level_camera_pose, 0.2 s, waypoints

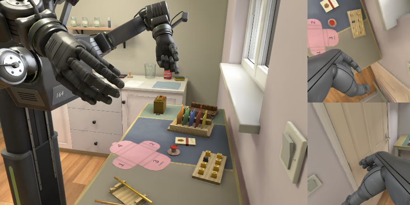R -60 88 361, 81 57 12, 16 -2 -99, 81, tips 13 -10 103, 18 89 104, 3 90 105, -11 90 102, -24 88 86. L 68 123 669, 17 29 -94, -12 -94 -31, 18, tips 13 -17 105, 13 -60 105, 5 -37 62, -8 -34 55, -18 -33 50. Base. Camera 513, 0 34 94, 100 -1 0
R485522340581557512516498401081t500500500i500500500m500500500r500500500l500500500 L517531417517529406488406469018t500500500i500500500m500500500r500500500l500500500 B500500500

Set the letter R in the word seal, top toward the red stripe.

L517534416522523405523404482000t502477493i503523492m500500498r500500498l500500498
